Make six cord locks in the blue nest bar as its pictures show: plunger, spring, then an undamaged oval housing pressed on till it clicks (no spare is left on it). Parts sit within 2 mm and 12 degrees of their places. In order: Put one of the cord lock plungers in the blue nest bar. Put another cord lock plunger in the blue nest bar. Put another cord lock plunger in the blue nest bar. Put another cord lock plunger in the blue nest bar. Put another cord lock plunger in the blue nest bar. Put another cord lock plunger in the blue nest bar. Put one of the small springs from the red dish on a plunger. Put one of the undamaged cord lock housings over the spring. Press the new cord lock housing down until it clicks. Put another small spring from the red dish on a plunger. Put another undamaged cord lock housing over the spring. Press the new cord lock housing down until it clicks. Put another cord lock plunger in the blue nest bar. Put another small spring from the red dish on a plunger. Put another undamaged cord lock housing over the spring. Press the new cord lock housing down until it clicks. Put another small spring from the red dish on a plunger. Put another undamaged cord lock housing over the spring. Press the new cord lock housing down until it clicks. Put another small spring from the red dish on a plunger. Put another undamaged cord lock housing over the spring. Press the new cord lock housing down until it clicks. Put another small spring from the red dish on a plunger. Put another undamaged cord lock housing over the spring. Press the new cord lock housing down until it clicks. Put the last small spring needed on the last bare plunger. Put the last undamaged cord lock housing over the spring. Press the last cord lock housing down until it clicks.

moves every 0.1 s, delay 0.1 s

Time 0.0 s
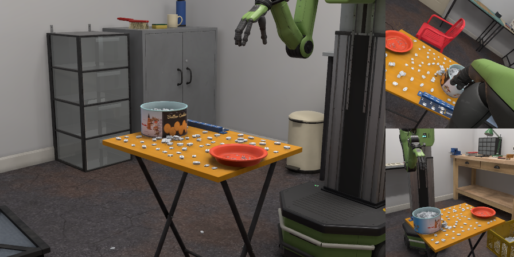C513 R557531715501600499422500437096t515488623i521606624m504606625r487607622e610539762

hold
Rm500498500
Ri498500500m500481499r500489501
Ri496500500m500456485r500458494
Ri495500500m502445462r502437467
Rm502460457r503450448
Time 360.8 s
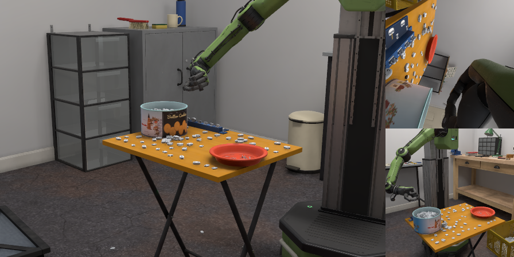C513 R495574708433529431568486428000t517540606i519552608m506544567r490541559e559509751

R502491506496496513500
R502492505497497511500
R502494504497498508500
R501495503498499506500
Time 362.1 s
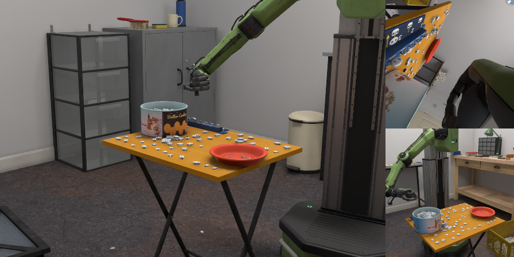C513 R496576711433510426574498432000t517540606i519552608m506544567r490541559e559517749

R499527500e501524499
R499525500e501524500
R499523501e500523500
R499524501e500523500
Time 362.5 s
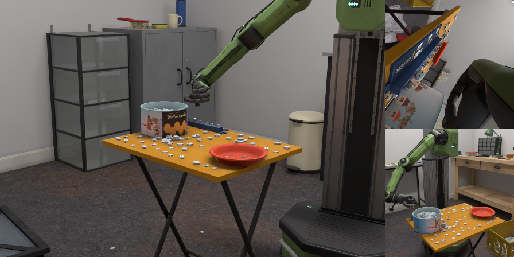C513 R497587711432510427573498432000t517540606i519552608m506544567r490541559e559528749

R499523500e500523500
R499520500e499522500
R499513500e498516500
hold
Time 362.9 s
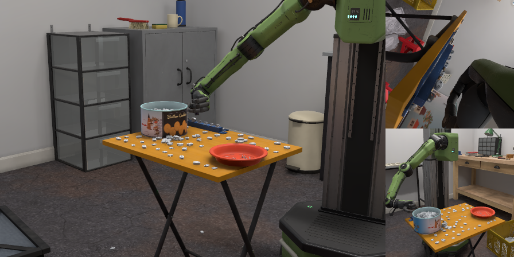C513 R496596711433510427574498432000t517540606i519552608m506544567r490541559e559537749

hold
hold
Ri501497498
hold
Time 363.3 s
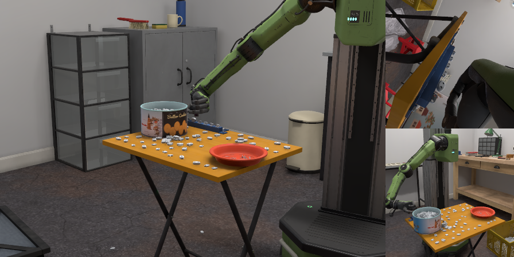C513 R496596711433510426574498433000t517540606i519552608m506544567r490541559e559539749

R500501500
R500504499501502501500
R500507498
R501506499501502500500
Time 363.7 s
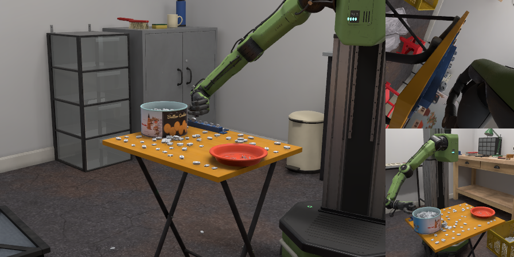C513 R496597711432510427573499432000t517540606i520551608m506544567r490541559e559539749

R500505500501502500500
R500503500
R500502500
hold
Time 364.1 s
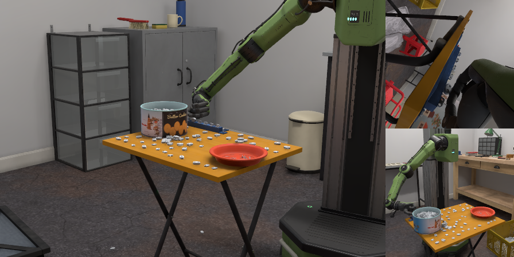C513 R496599710431510429571499430000t517540606i520551608m506544567r490541559e560540749

hold
R500500501
hold
hold
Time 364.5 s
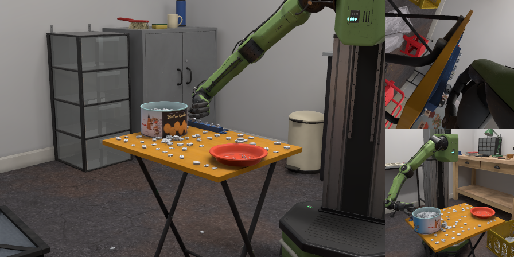C513 R496599711430510429571499430000t517540606i520551608m506544567r490541559e560540749

R500500500500500500500
hold
hold
R501500499
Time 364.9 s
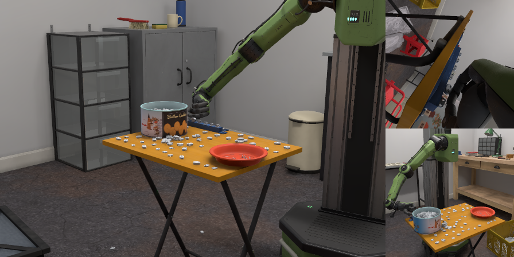C513 R496599711430511429571499430000t517540606i520551608m506544567r490541559e560540749

R501500499500500499500
R500500499
R500499499
hold
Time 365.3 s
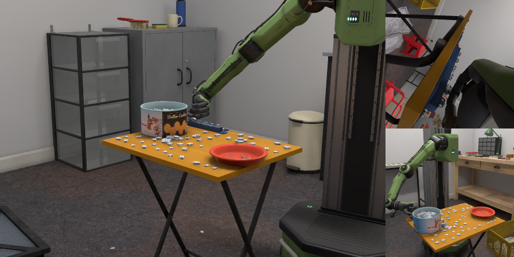C513 R496599710430511429571499430000t517540606i520551608m506544567r490541559e560540749

hold
hold
R500500500
hold
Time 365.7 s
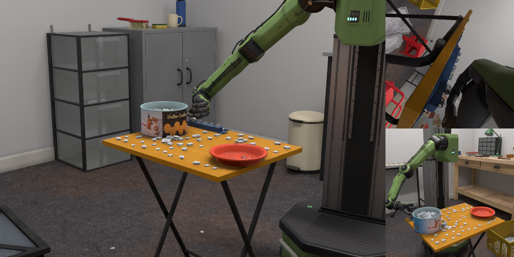C513 R496599710431511429571499430000t517540606i520551608m506544567r490541559e560540749

hold
hold
R500501500500501501500
R500501501
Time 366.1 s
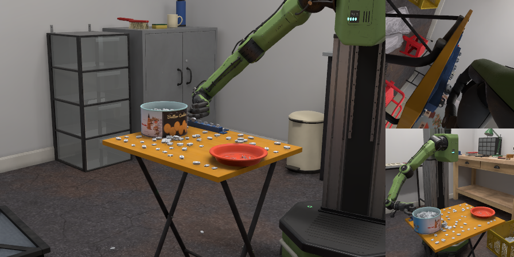C513 R496599710430511429571499430000t517540606i520551608m506544567r490541559e560540749

hold
hold
R500500500
hold
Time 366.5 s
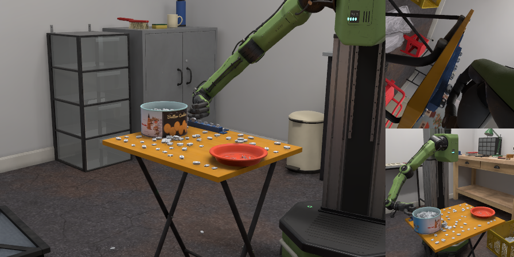C513 R496600711430510430571499429000t517540606i520551608m506544567r490541559e560541749

hold
hold
hold
hold
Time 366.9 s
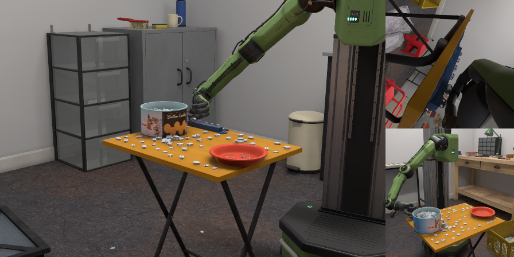C513 R496600711430510430571499429000t517540606i520552608m506544567r490541559e560541748

hold
R500498500500499500500t501502499i500497498
R500496500
R500495500499498499500
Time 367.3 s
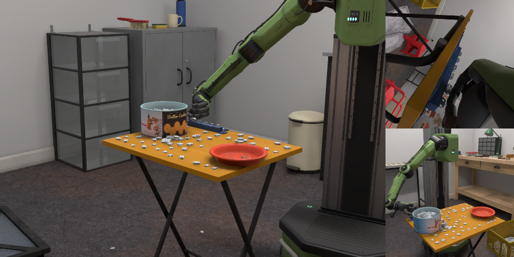C513 R496599711430511429571499430000t517540606i520551608m506544567r490541559e560541749

R501495499
R501497499500499500500
hold
hold
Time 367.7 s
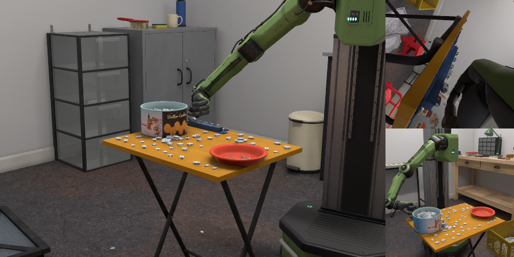C513 R496598710432511428573498431000t518539606i519551608m506544567r490541559e559540749

R500501500
R500502500500501500500
R500503500500501500500
R500502500500501500500
R500501500
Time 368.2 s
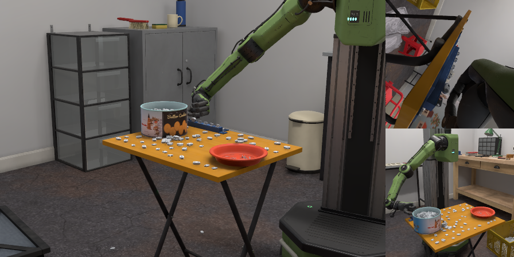C513 R496599711431511428572498430000t518539606i519551608m506544567r490541559e560540749

hold
hold
hold
R500501500501500500500
hold
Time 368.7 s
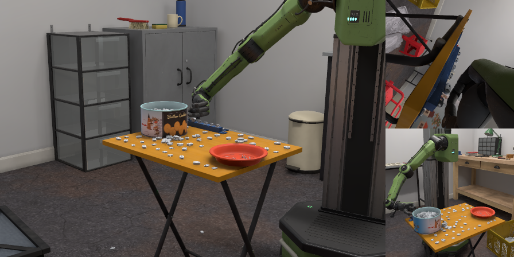C513 R496599711431511429571498430000t518539606i519551608m506544567r490541559e560540749

hold
hold
hold
R501500500
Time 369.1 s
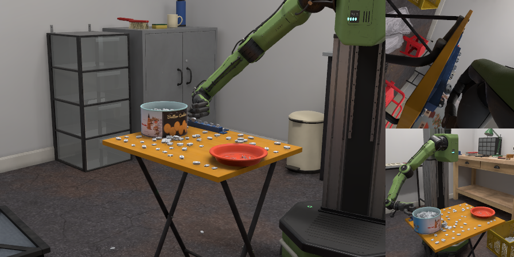C513 R496599711430511429571499430000t518539606i519551608m506544567r490541559e560540749

R501500500500500501500
R501500499
hold
hold
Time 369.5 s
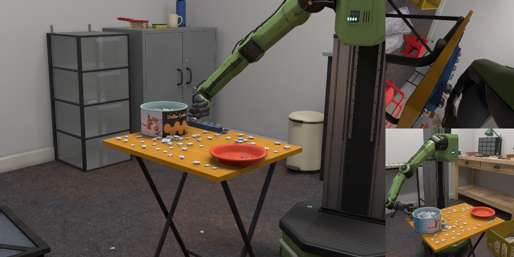C513 R496599711430511429571500430000t518539606i519551608m506544567r490541559e560540749

hold
hold
hold
Rt500501499i500499499
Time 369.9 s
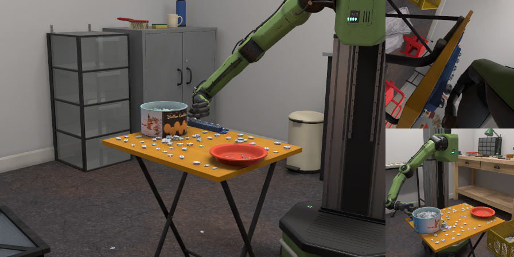C513 R496599710431511429572500430000t518539606i519551608m506544567r490541559e560540749

Rt500499500i500501500
Rt500498500i500502500
Rt500497500i500503500
Rt500493501i499509500m500500502r500499502
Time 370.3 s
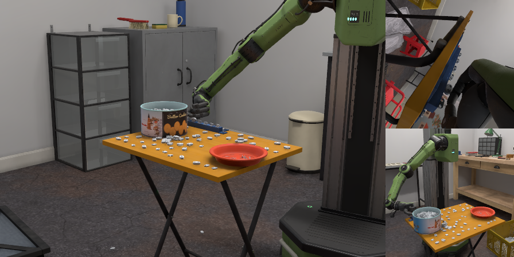C513 R496599710431511429572500430000t517538606i519553608m506544567r490541559e560540749

Rt500496500m500499504r500499504
Rt500497500i499505500m500500506r500499505
Rm500500505r500500504
Rm500500502r500500503
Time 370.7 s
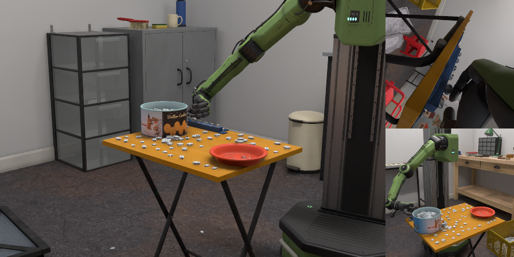C513 R496599710431511429572500430004t517533606i518561608m506543572r490540564e560540749

Rm500500502
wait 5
R501497501500499500500
R501494501500498500500
R501491501499496500500
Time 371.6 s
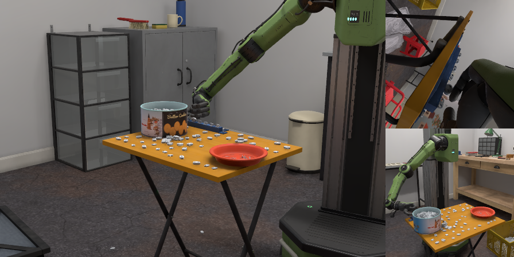C513 R496599711431511428572500431004t517533606i518561608m506543574r490540566e560540749

R502490501499496499500
R501494501
R501497500500499500500
hold
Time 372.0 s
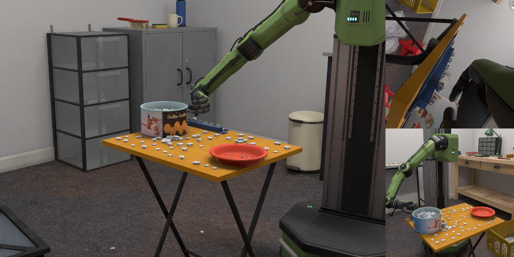C513 R497596711434511425575498434004t517533606i518561608m506543574r490540566e559538750

hold
R500500500
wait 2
R500498500
R500491500e500491500
R500482500e500482500
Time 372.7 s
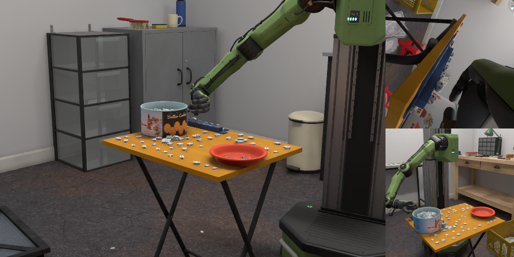C513 R497595711435510425575498434004t517533606i518561608m506543574r490540566e558538750

R501475500e500476501
R502472500e499475501
R501472499e498475501
R501475499e499477500
